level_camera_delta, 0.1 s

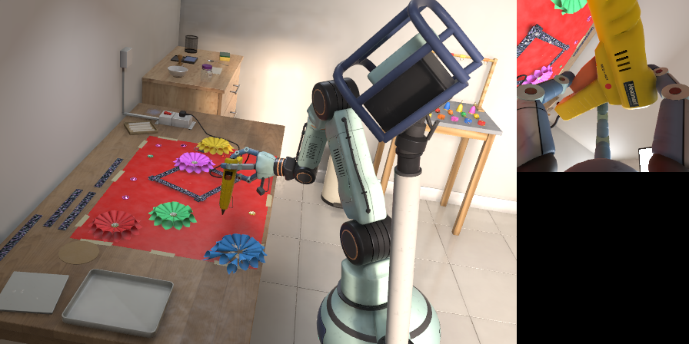R 10 755 1530, -94 18 30, -24 -95 -19, 79, tips 0 -53 146, 62 35 147, -16 9 145. Base. Camera 1722, 6 45 89, 99 -13 0

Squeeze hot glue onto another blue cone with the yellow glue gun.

R511497429508474499485t500510499i492495502m506494497
